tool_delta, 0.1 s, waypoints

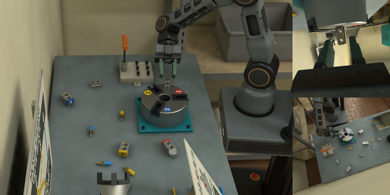R 125 1034 1429, 0 54 -84, 100 0 1, 35. Base. Camera 1162, 3 63 78, 100 -5 0

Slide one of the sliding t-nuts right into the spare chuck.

R508500515500501499497 B500500500
